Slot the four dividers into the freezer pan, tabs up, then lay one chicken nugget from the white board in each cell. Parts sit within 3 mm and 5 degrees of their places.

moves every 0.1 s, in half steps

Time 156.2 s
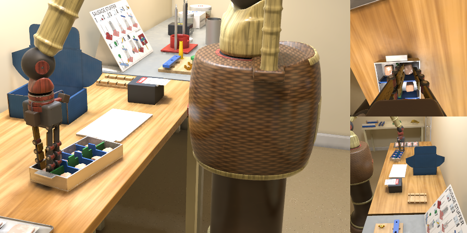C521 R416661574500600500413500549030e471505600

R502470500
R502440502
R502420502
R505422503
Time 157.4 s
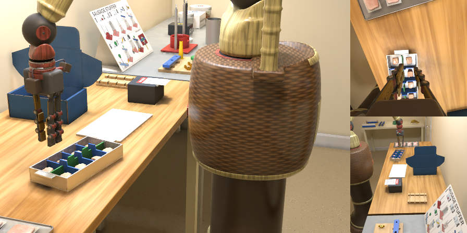C521 R419639576500600500413500549031e480488605

R532412529
R529420527
R522438520
R517456513
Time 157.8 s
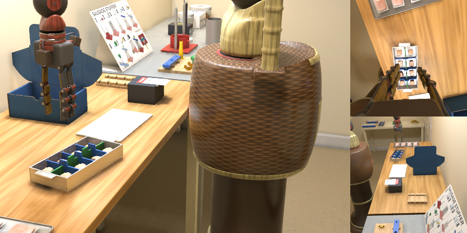C521 R424623581500600500413500549058e490476611

R509476506
hold
hold
hold
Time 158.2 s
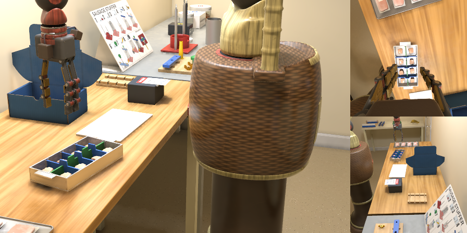C521 R425620582501600500413500549070e491474612

R503496504
hold
hold
hold
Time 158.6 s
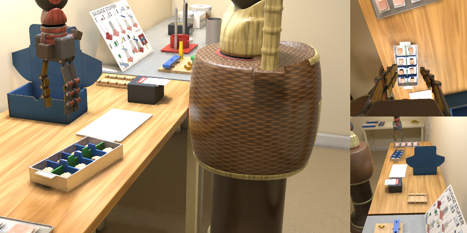C521 R425620582501600500413500549070e491474612

hold
hold
hold
hold
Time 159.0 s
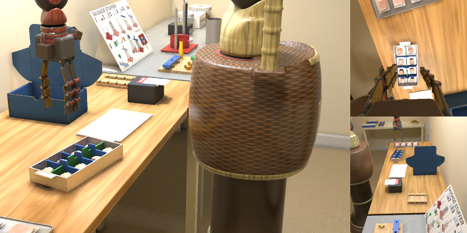C521 R425620582501600500413500549070e491474612

hold
hold
hold
hold
